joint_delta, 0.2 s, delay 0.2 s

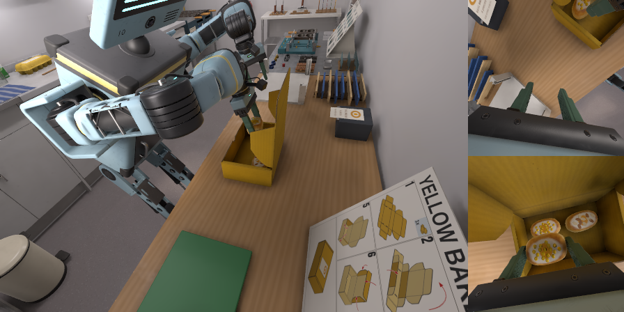R joints 133 5 -96 102 82 -86 97, 467 53 110, 35 -1 -94, 2 -100 1, 75. L joints 151 56 -101 131 95 -93 8, 426 254 184, 28 13 -95, -85 -42 -31, 50. Torso joints 380. Base. Camera 645 -554 533, -31 68 -67, 94 33 -9

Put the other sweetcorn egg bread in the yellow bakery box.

R442492452529427528552499 B500500500
